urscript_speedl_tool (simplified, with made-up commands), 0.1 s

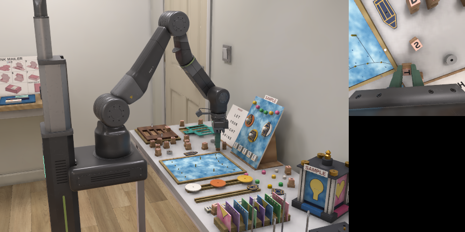R 191 618 1646, 0 100 0, -1 0 100, 19. Base. Camera 653, 0 28 96, 100 1 0

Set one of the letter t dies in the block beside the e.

speedl(in_tool([0.011, 0.006, -0.127, 0.01, 0.01, 0.05]), a=5)
rq_move(255)
set_base([0.000, 0.000, 0.00])
